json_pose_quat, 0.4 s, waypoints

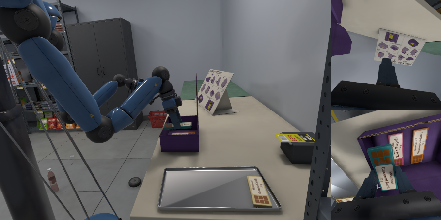R 532 -136 922, 22 -11 -97, 54 84 3, 45. L 577 246 1014, 92 -12 -38, 13 99 0, 0. Base. Camera 198 -853 1222, 35 89 -28, 92 -39 -9
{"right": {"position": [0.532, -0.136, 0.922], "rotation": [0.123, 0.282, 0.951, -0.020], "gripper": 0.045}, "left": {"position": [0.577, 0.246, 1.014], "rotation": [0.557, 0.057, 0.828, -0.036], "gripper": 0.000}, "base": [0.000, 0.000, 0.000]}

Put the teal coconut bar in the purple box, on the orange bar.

{"right": {"position": [0.587, -0.053, 0.911], "rotation": [0.100, 0.281, 0.954, -0.029], "gripper": 0.041}, "left": {"rotation": [0.557, 0.057, 0.827, -0.036]}}
